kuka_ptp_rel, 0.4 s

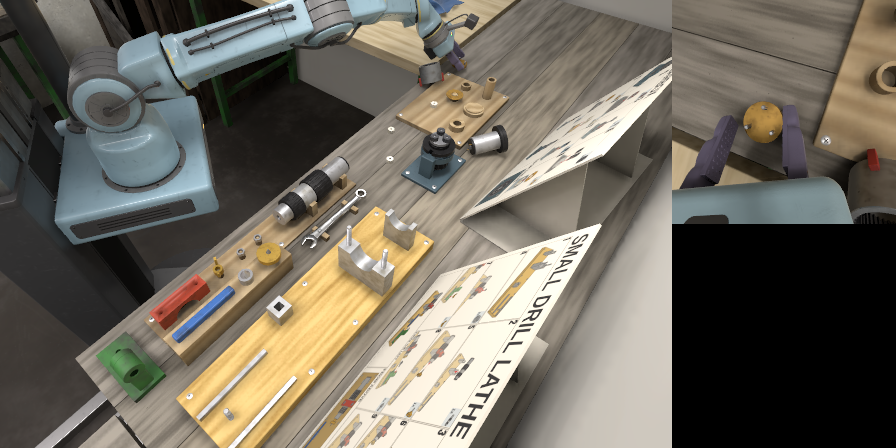R joints -1 79 47 48 100 -68 108, 847 131 23, 61 -34 -72, -49 -87 0, 48. Torso joints 493. Base. Camera 254 -739 636, 17 60 -78, 95 -30 -2

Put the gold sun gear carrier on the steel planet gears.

PTP_REL {A1 0.02, A2 -0.05, A3 0.00, A4 0.09, A5 0.01, A6 -0.02, A7 0.06}
GRIP(33.3)
